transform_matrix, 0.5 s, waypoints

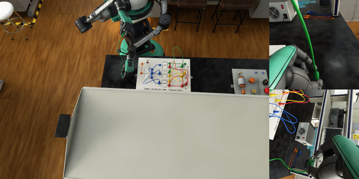R 446 -259 409, 36 -61 -70, 86 51 0, 1, tips 15 36 124, 16 58 126, 7 45 64, -10 43 57, -22 41 51. L 522 -349 44, 0 -56 -83, -98 17 -11, 11, tips 15 -29 125, 15 -66 125, 6 -44 74, -10 -40 66, -21 -39 59. Base. Camera 1245 -459 1396, -39 10 -92, 42 90 -8
right matrix: -0.357 0.862 0.360 0.446 0.606 0.506 -0.614 -0.259 -0.711 -0.001 -0.703 0.409; gripper: 0.001; thumb: 0.015 0.036 0.124; index: 0.016 0.058 0.126; middle: 0.007 0.045 0.064; ring: -0.010 0.043 0.057; little: -0.022 0.041 0.051
left matrix: -0.201 -0.980 0.000 0.522 -0.812 0.166 -0.560 -0.349 0.548 -0.113 -0.829 0.044; gripper: 0.011; thumb: 0.015 -0.029 0.125; index: 0.015 -0.066 0.125; middle: 0.006 -0.044 0.074; ring: -0.010 -0.040 0.066; little: -0.021 -0.039 0.059
base: 0.000 0.000 0.000

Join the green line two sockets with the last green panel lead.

right matrix: -0.357 0.862 0.360 0.446 0.605 0.506 -0.614 -0.259 -0.712 -0.001 -0.703 0.409; gripper: 0.000; thumb: 0.016 0.045 0.122; index: 0.017 0.049 0.123; little: -0.021 0.041 0.052
left matrix: -0.201 -0.980 0.001 0.522 -0.812 0.166 -0.559 -0.349 0.548 -0.113 -0.829 0.044; gripper: 0.000; thumb: 0.015 -0.038 0.125; index: 0.017 -0.056 0.126; middle: 0.007 -0.043 0.074
